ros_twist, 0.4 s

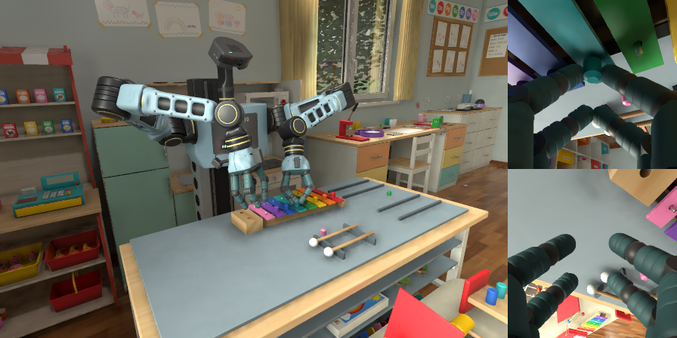R 500 -149 126, 22 14 -96, -55 83 0, 24, tips 18 -20 131, 19 20 131, -19 20 131, -19 -20 131. L 463 20 73, 37 -19 -91, 49 87 1, 10, tips 19 13 131, 19 -13 131, -19 -6 129, -19 8 128. Base. Camera 1058 -470 390, -83 48 -27, 51 86 -4

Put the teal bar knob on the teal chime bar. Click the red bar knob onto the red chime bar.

right_twist: {linear: {x: 0.000, y: 0.000, z: 0.000}, angular: {x: 0.00, y: 0.00, z: 0.00}}
right_gripper: {position: 0.025}
right_thumb: {thumb_x: 0.000, thumb_y: 0.000, thumb_z: 0.000}
right_index: {index_x: 0.000, index_y: 0.000, index_z: 0.000}
right_middle: {middle_x: 0.000, middle_y: 0.000, middle_z: 0.000}
right_ring: {ring_x: 0.000, ring_y: 0.000, ring_z: 0.000}
left_twist: {linear: {x: 0.002, y: 0.000, z: 0.008}, angular: {x: 0.04, y: 0.08, z: -0.01}}
left_gripper: {position: 0.015}
left_thumb: {thumb_x: 0.000, thumb_y: 0.024, thumb_z: 0.005}
left_index: {index_x: -0.008, index_y: -0.034, index_z: 0.010}
left_middle: {middle_x: 0.000, middle_y: -0.013, middle_z: 0.003}
left_ring: {ring_x: 0.000, ring_y: 0.014, ring_z: 0.003}
cmd_vel: {linear: {x: 0.000, y: 0.000}, angular: {z: 0.000}}
